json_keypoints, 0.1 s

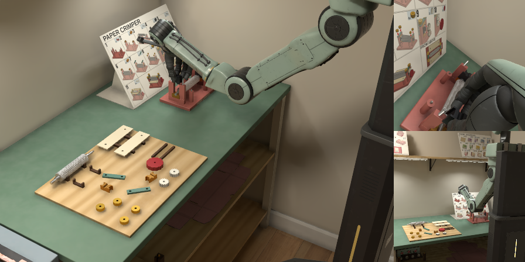R 735 -94 129, 1 -2 -100, 14 -99 2, 14, tips 19 40 149, 28 74 150, 6 74 149, -17 69 146. Base. Camera -439 1326 1099, 50 -67 -55, -79 -62 3
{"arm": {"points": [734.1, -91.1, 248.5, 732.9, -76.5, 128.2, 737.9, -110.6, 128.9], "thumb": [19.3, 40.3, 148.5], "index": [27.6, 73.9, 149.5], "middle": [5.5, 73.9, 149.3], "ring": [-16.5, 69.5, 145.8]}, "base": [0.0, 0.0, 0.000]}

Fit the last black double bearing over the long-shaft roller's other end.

{"arm": {"points": [733.2, -91.3, 244.4, 733.0, -83.3, 124.2, 736.0, -103.4, 124.6], "thumb": [19.8, 49.7, 146.1], "index": [27.3, 67.7, 147.7], "middle": [5.6, 70.3, 147.9], "ring": [-16.6, 70.2, 145.8]}}
